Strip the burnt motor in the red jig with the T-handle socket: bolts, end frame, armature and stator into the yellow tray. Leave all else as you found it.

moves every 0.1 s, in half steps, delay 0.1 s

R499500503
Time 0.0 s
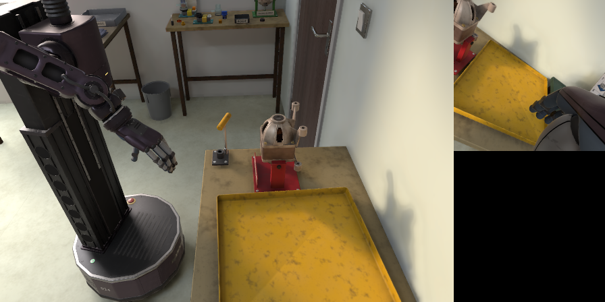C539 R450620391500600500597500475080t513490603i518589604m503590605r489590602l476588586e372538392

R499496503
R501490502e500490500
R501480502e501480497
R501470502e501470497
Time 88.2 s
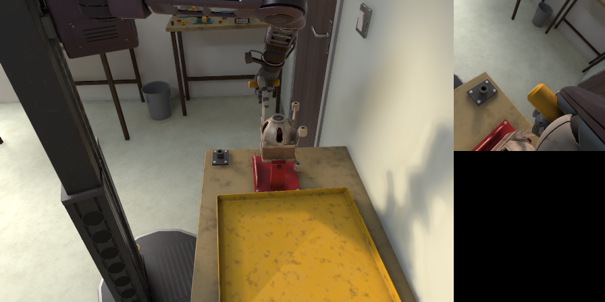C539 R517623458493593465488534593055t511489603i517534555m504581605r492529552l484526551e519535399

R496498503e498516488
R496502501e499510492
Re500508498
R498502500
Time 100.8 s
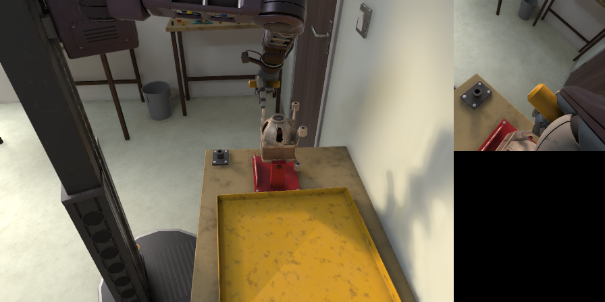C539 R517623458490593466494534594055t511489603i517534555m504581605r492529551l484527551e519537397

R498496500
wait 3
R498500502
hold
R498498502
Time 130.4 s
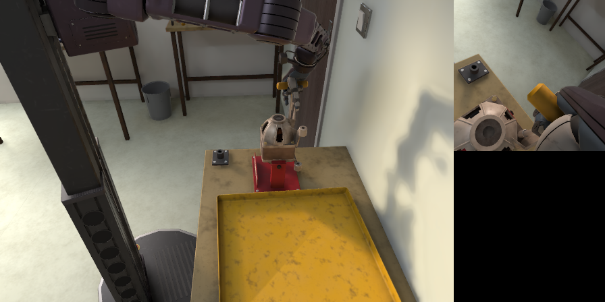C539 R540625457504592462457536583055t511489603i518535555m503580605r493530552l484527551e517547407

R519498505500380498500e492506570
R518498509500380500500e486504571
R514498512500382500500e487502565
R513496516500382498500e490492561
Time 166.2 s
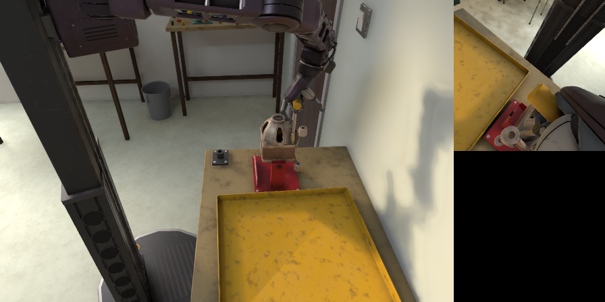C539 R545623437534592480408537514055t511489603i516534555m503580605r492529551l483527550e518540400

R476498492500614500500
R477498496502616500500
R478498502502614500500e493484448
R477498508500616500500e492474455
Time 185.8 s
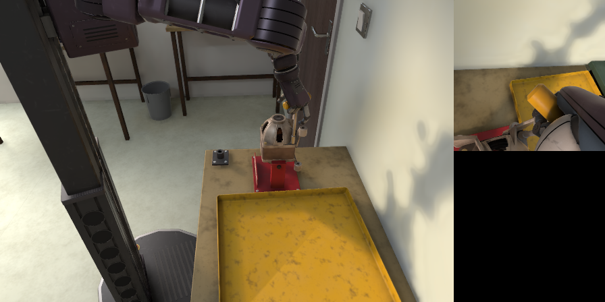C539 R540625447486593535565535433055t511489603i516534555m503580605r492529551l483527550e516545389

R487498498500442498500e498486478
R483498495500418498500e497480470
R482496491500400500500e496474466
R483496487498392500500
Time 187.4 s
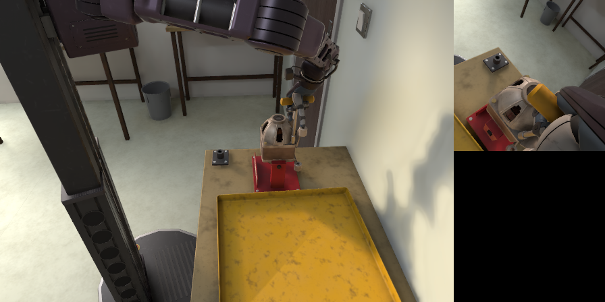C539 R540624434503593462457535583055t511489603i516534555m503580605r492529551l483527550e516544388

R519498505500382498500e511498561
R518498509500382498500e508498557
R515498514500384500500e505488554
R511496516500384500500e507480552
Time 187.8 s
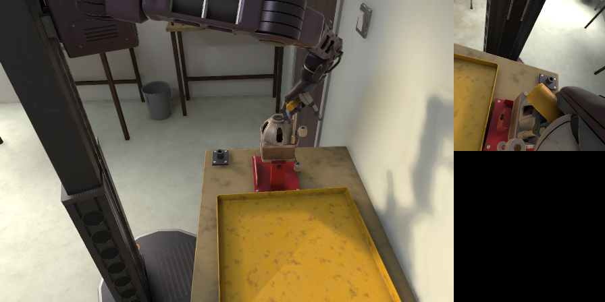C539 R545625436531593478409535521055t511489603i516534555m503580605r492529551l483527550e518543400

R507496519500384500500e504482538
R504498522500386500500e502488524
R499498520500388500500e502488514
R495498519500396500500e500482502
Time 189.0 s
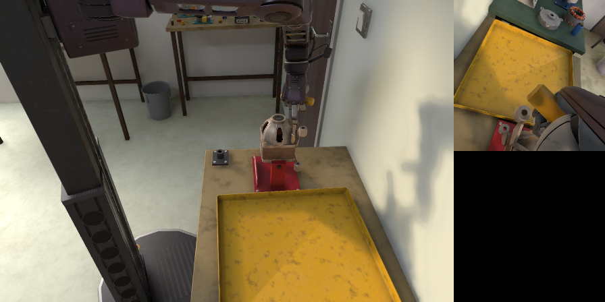C539 R546623445525593528470535411055t511489603i516534555m503580605r492529551l483527550e519536406

R498496500500500500500
hold
hold
R498498498500512500500
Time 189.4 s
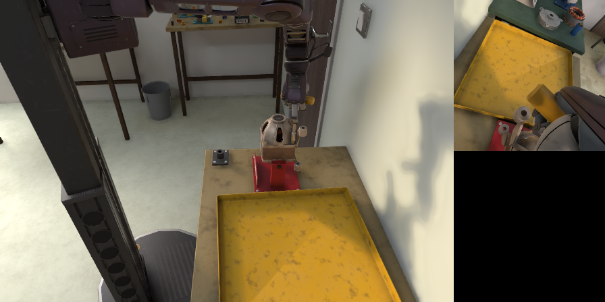C539 R546623445525593528470535411055t511489603i516534555m503580605r492529551l483527550e519536405

R497498496500530500500
R501498492500556500500
R502498487500578500500
R499498484500594500500e500512502
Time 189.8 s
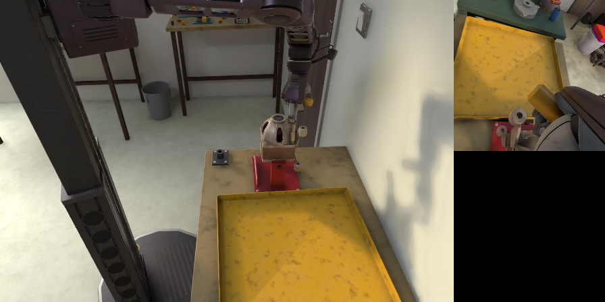C539 R547623442533593517439535429055t511489603i516534555m503580605r492529551l483527550e519538405

R495500483500604500500e499510496
R493498483500610498500e500512486
R489498482500612500500e500512474
R485498484500610500500e498508464
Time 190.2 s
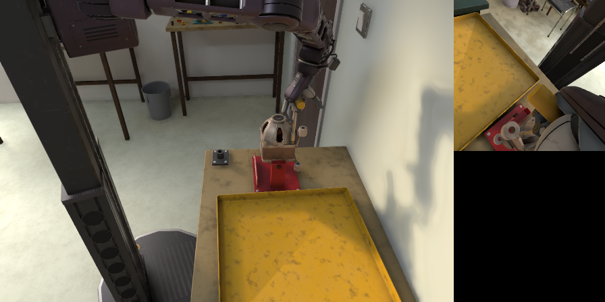C539 R546623438536593488407535494055t511489603i516534555m503580605r492529551l483527550e518540402

R482498487500610500500e499502460
R478498492500610500500e498494456
R479498496500612500500e495488450
R478498500500612500500e493486446
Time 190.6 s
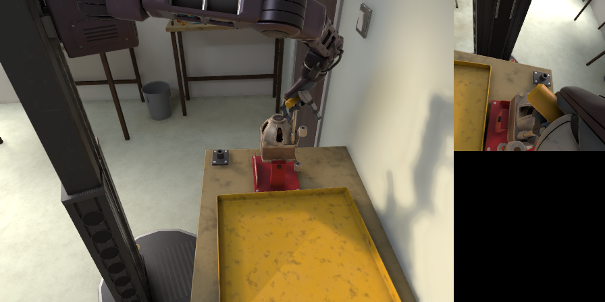C539 R542623434516593465432535564055t511489603i516534555m503580605r492529551l483527550e518539393

R476498504502612500500e493484448
R477498508500614500500
R479498510500610500500e490486455
R482498513500606500500e489492457
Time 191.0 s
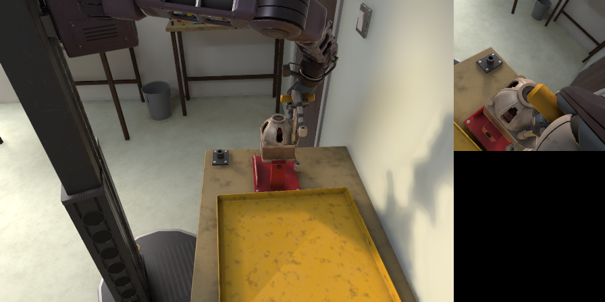C539 R537623435486593465501536593055t511489603i516534555m503580605r492529551l483527550e516536383

R487498517502602500500
R489498518502598500500e495492481
R489498518500596500500e489522473
R495498519500596500500e487536474
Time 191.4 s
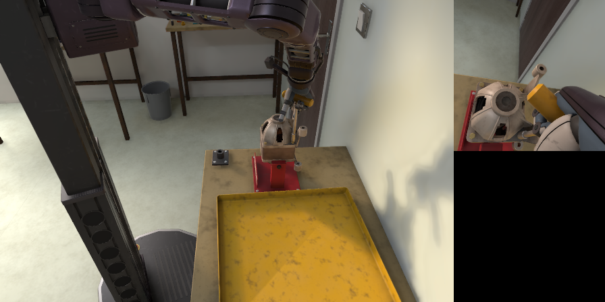C539 R534623440466593484563535569055t511489603i516534555m503580605r492529551l483527550e515536378

R501498516500594498500
R501498516500580498500
R502498512502558498500
R501500508502534500500
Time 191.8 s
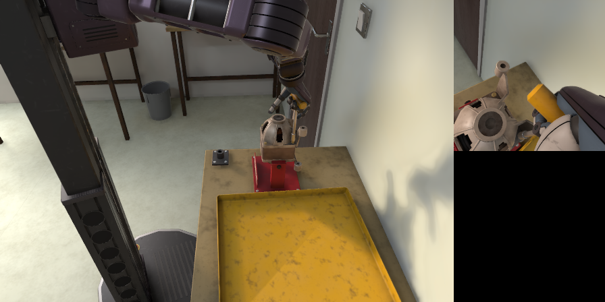C539 R535623443463593505591535524055t511489603i516534555m503580605r492529551l483527550e514541377

R499500504500514500500
hold
hold
R498498498
hold
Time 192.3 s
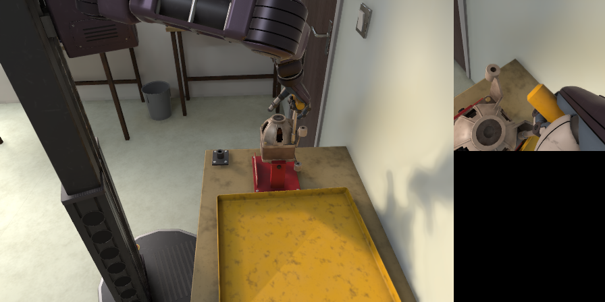C539 R535623444464593507592535519055t511489603i516534555m503580605r492529551l483527550e514542378

R496500501
R496502501
R496506501
R498506500
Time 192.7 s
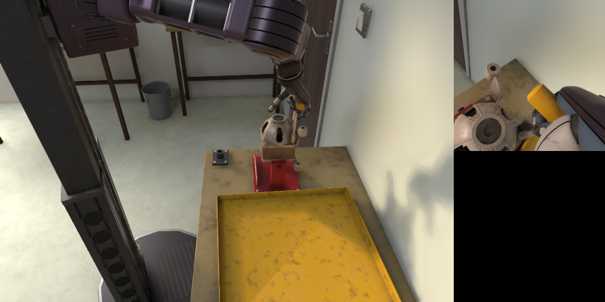C539 R535623443464593507592535519055t511489603i516534555m503580605r492529551l483527550e514542378

R498504502
hold
hold
hold
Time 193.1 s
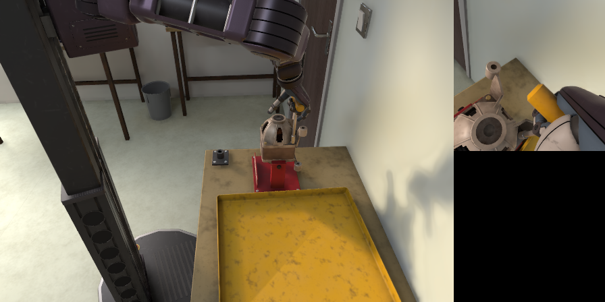C539 R535624443464593507592535519055t511489603i516534555m503580605r492529551l483527550e514543378

R496498499500488500500
R495498495500470500500
R496498490500446500500
R496498489500424500500e501482496
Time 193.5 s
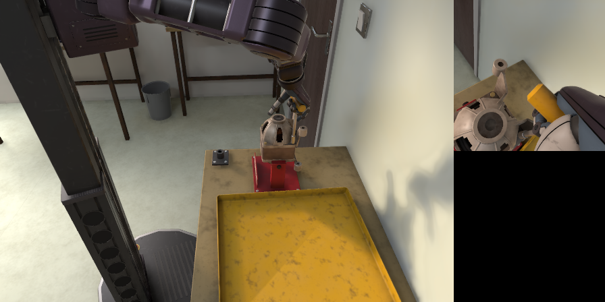C539 R534624442463593499586535538055t511489603i516534555m503580605r492529551l483527550e514542377

R497498484500408500500e505478503
R499496484500400498500
R504496485500398498500
R506498487500396500500
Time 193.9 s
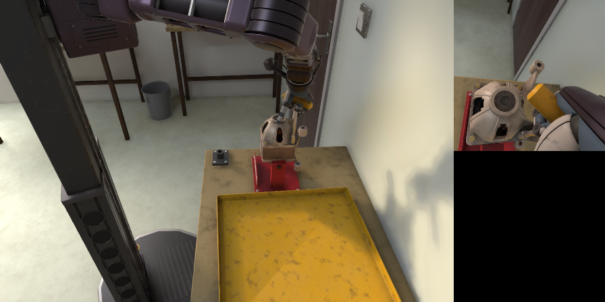C539 R535624437473593475541535584055t511489603i516534555m503580605r492529551l483527550e514539378

R510498486500394500500
R512498488500390500500
R515498493500386500500e510516545
R516498497500386500500e511510553
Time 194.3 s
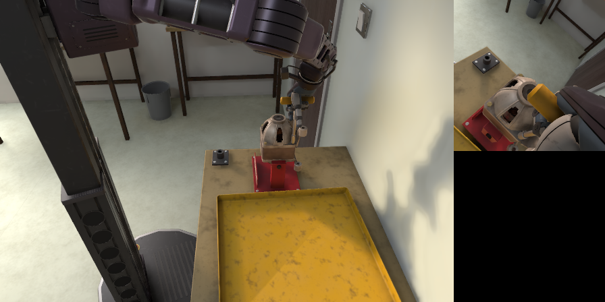C539 R539624434498593463468535588055t511489603i516534555m503580605r492529551l483527550e516544384

R516498501500386498500e509508553
R517498505500386498500e508508556
R516498509498386498500e508494559
R514498512498386500500e509478561
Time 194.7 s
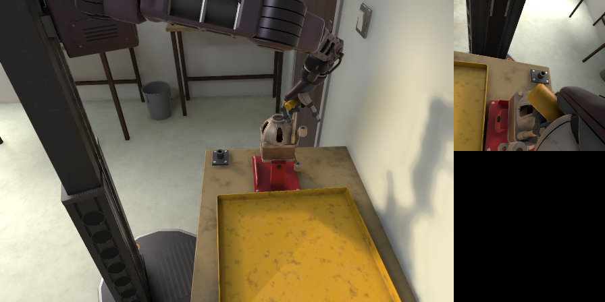C539 R544624435527593474413535535055t511489603i516534555m503580605r492529551l483527550e517545396

R513496514500388500500e507476550
R509496519500388500500e502484536
R505498519500388500500e503490528
R501498520500388500500e503488518
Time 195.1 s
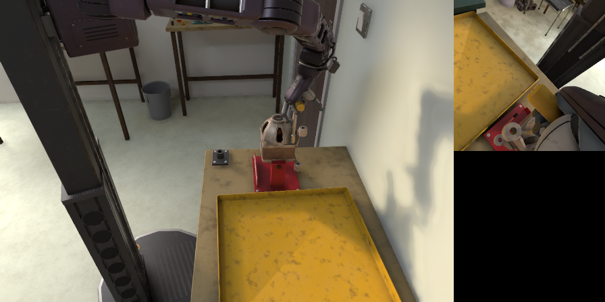C539 R547624440537593502416535459055t511489603i516534555m503580605r492529551l483527550e518541405

R497498521500394500500e501484504
R493498519500402500500e502484502
R493498515500426500500
R492498512500450500500
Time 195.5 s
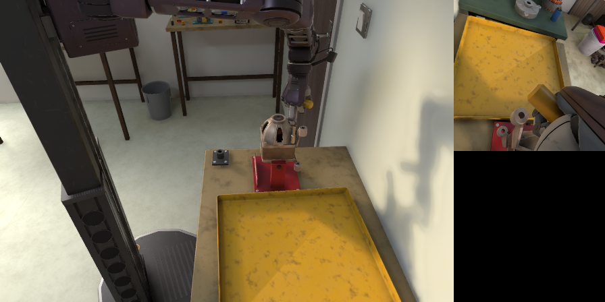C539 R546624444527593526462535414055t511489603i516534555m503580605r492529551l483527550e519538406

R495496505500472500500
R496492503
R496490501
R496490501
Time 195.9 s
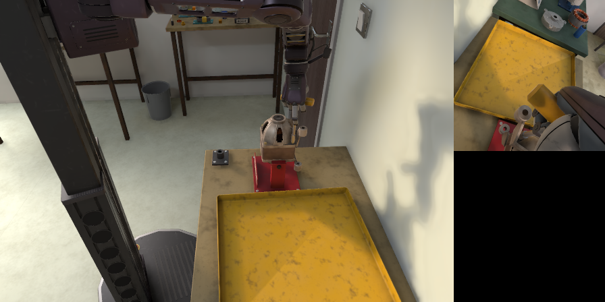C539 R546623445524593529473535410055t511489603i516534555m503580605r492529551l483527550e519537405

R498492500500500500500
hold
hold
R496498501500502500500
R498498500500514500500
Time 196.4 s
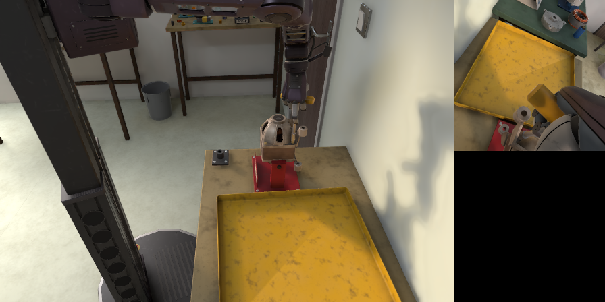C539 R546623445524593529473535410055t511489603i516534555m503580605r492529551l483527550e519536405

R499498496500530500500
R501500492500554500500
R502498487500576500500e499510504
R499498484500594500500e498510500
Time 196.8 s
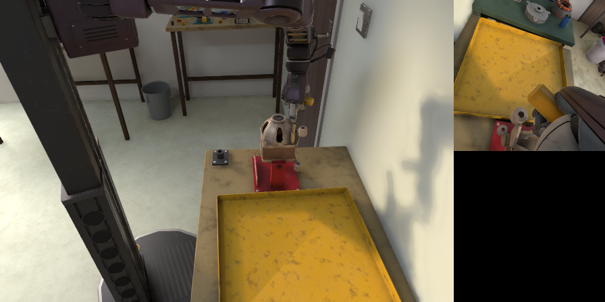C539 R547623443531593521448535422055t511489603i516534555m503580605r492529551l483527550e519538405

R497498482500604500500e499514494
R493498483500610500500e500516486
R489498482500610500500e500510476
R485498484500612500500e498504466
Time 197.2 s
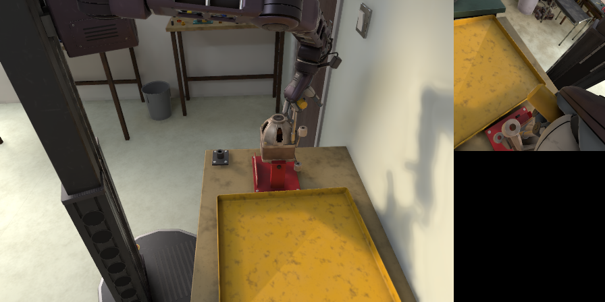C539 R547623438537593493408535481055t511489603i516534555m503580605r492529551l483527550e518541402

R483498487500612500500e497500458
R480498491500610500500e496498452
R477498496500610500500e495494450
R478498500500612500500e493488446
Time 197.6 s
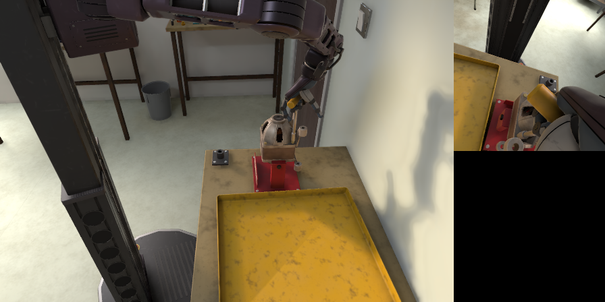C539 R543623435520593468424535555055t511489603i516534555m503580605r492529551l483527550e518540393

R478498502500612500500e493484450
R477498506500612500500e495480456
R477498510500612500500e493478461
R482498513502608500500e492480465
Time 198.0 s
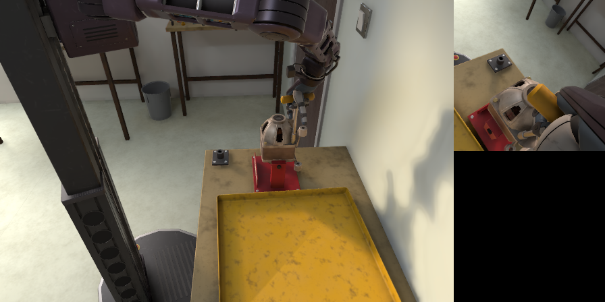C539 R538623435491593463489536593055t511489603i516534555m503580605r492529551l483527550e516536384

R487498517502604500500e497478482
R489500518500600500500e498490488
R489498520500594500500e492514477
R493496519502594500500e490530475
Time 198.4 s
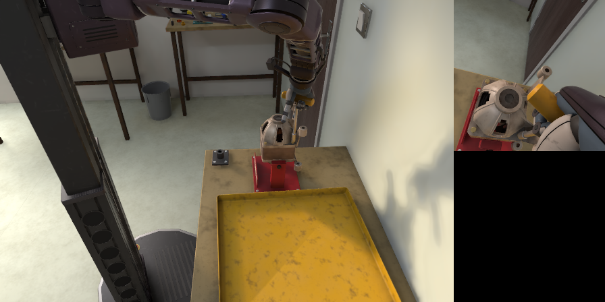C539 R534623439468593480555535576055t511489603i516534555m503580605r492529551l483527550e515535379

R498498514502592498500
R502500514500580498500
R502498512500556500500
R499498508500534500500
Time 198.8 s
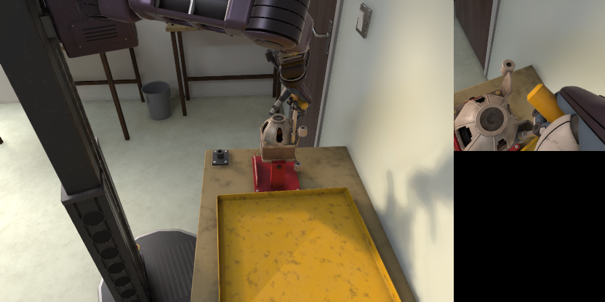C539 R534623443463593502589535531055t511489603i516534555m503580605r492529551l483527550e515539378

R499500504
R498500502500504498500
R498502500
R496504501
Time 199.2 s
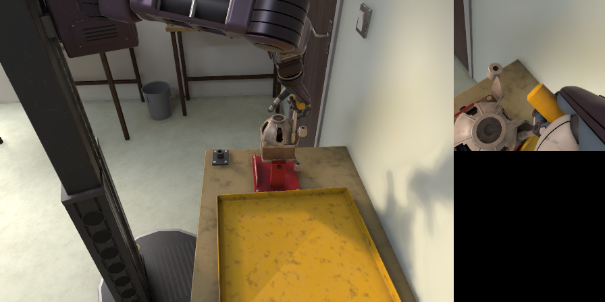C539 R535623443464593506591534522055t511489603i516534555m503580605r492529551l483527550e515540379

R496506501
R498504500
R498502500500500500500
hold
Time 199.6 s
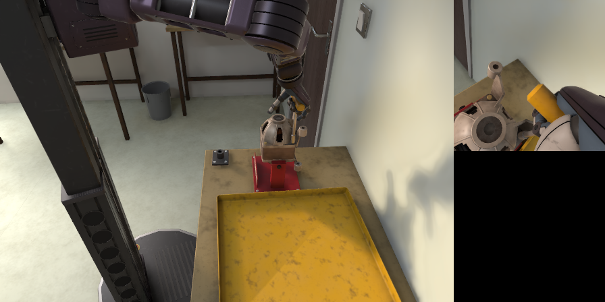C539 R535624443464593506591534522055t511489603i516534555m503580605r492529551l483527550e515541379

R498498502
hold
R498498500500494500500
R496498499500482500500
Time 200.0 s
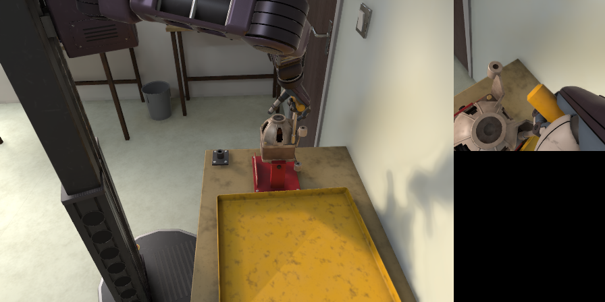C539 R535624443463593505591535523055t511489603i516534555m503580605r492529551l483527550e515540379

R495498495500462500500
R494498489500438500500
R496498487500418500500e502480498
R500498486500410500500e503486504
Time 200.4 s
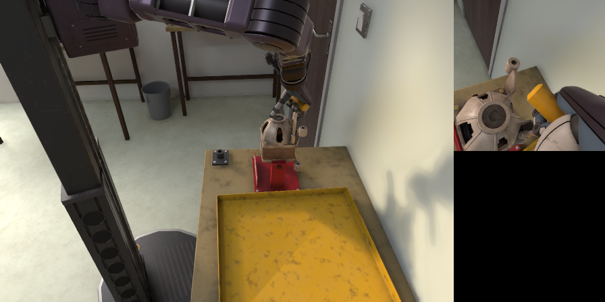C539 R534624440464593490574535558055t511489603i516534555m503580605r492529551l483527550e515538378

R502498486500404498500e503498508
R506498485500400498500e498522502
R507496485500398500500e499532508
R510498486500394500500
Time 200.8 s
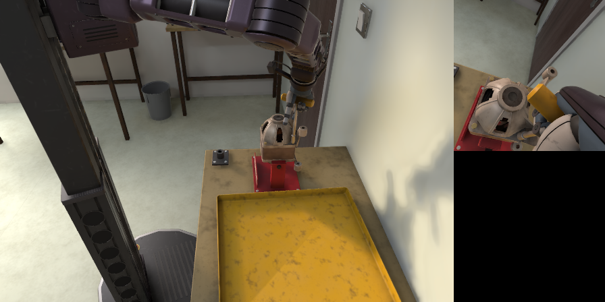C539 R536624436480593468517535592055t511489603i516534555m503580605r492529551l483527550e515541379

R513498492500390500500
R515498495500388500500
R516498499500388500500e511508555
R516498501500388498500e512498557
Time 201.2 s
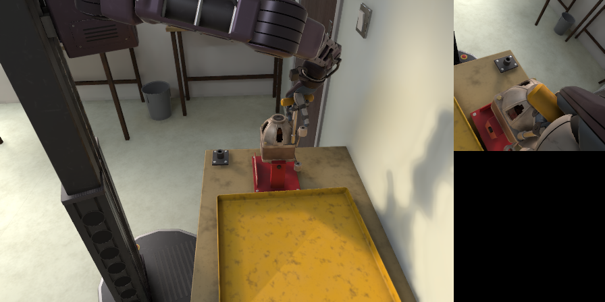C539 R541624434508593464445534576055t511489603i516534555m503580605r492529551l483527550e516545388

R517496505500388498500e510500557
R514498510500390498500e507494554
R512498512500388498500e510482557
R511498516498390498500e507484550
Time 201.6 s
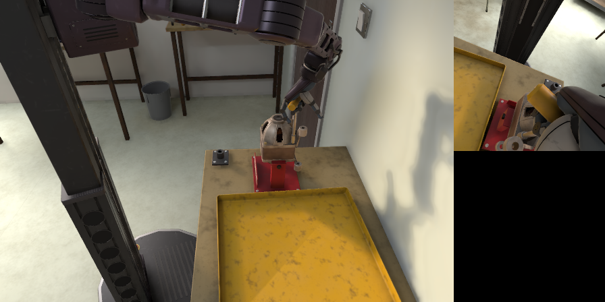C539 R545624436533593482407535511055t511489603i516534555m503580605r492529551l483527550e518543400

R509496519498390500500e502488534
R503498520500390500500e501490520
R499498520500390500500e502488514
R497498519500398500500e501482504
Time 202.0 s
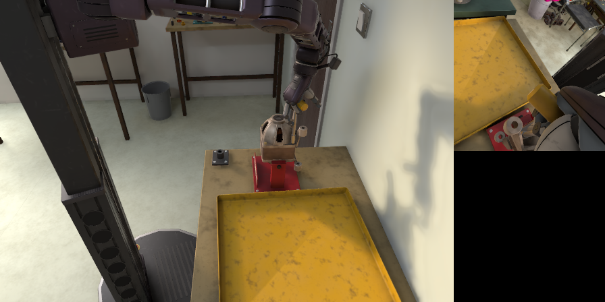C539 R547624441536593511429535440055t511489603i516534555m503580605r492529551l483527550e518540405

R495498517500410500500
R492498514500434500500
R493498507500458500500
R495494505500480500500
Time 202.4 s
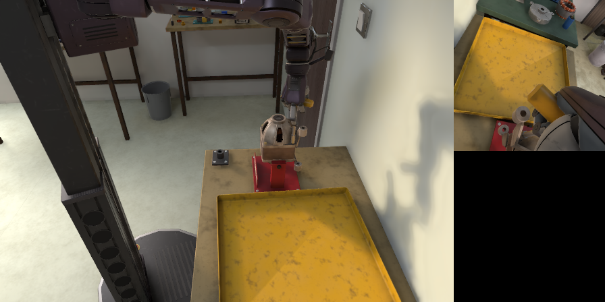C539 R546624444526593527468535412055t511489603i516534555m503580605r492529551l483527550e519538405

R496492503
R498490500
R498490500
hold
